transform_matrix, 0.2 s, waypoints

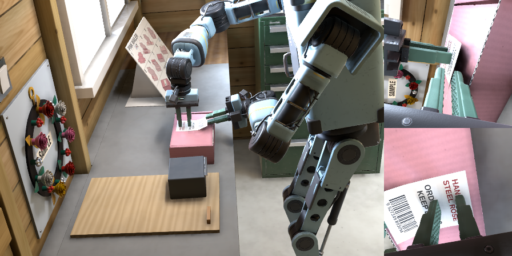R 458 -15 85, 0 0 -100, 100 -2 0, 22. L 368 -12 97, 97 -2 -24, -24 0 -97, 11. Base. Camera 297 1536 920, 8 -87 -48, -100 -4 -8
right matrix: 0.016 1.000 -0.001 0.458 1.000 -0.016 0.001 -0.015 0.001 -0.001 -1.000 0.085; gripper: 0.022
left matrix: -0.021 -0.244 0.969 0.368 -1.000 0.000 -0.022 -0.012 0.006 -0.970 -0.244 0.097; gripper: 0.011
base: 0.000 0.000 0.000

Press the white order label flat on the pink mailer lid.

right matrix: 0.016 1.000 -0.011 0.455 1.000 -0.016 -0.001 -0.015 -0.001 -0.011 -1.000 0.085; gripper: 0.034
left matrix: -0.021 -0.243 0.970 0.340 -1.000 0.000 -0.022 -0.004 0.005 -0.970 -0.243 0.101; gripper: 0.040
